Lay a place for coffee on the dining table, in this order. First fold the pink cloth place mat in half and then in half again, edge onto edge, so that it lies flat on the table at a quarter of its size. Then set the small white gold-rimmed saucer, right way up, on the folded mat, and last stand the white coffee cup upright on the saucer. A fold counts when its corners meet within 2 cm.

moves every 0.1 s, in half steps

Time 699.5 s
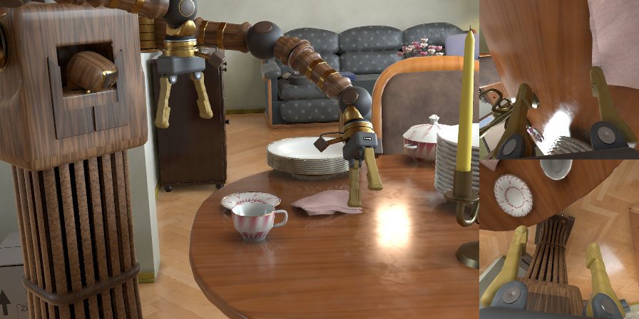C515 R470557539500600500431500428100e402486508 L560601541499580441479558579099e510522625

L487514505
L488510511
L489504518
L488500523
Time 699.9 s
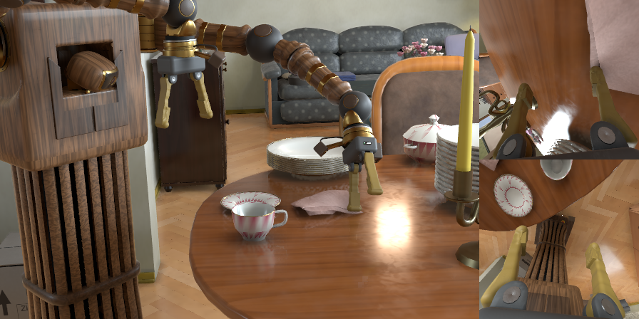C515 R470557539500600500431500428100e402486508 L560603541499580440479558579099e510524625

L485500527
L483500528
L484500530
L487500527
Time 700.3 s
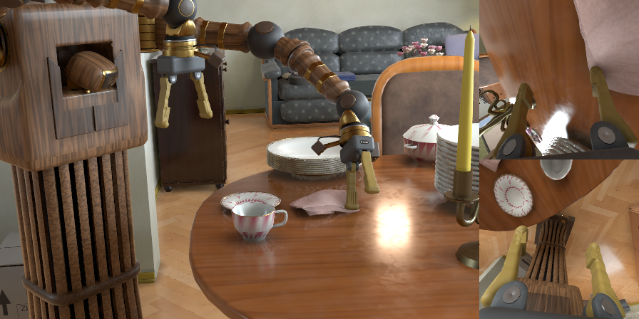C515 R470557539500600500431500428100e402486508 L559603543499580441479558579099e511522629

L490500522
hold
hold
hold
